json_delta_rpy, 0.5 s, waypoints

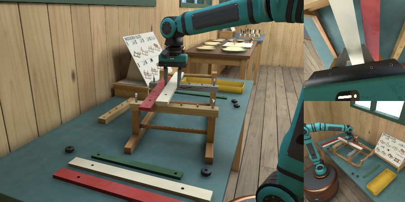R 491 -219 196, 0 0 -100, 100 6 0, 41. Camera 275 813 482, 27 -91 -33, -96 -28 0

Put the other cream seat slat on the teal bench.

{"arm": {"position": {"x": 5.9, "y": 4.1, "z": 19.1}, "grip": 0.29}}
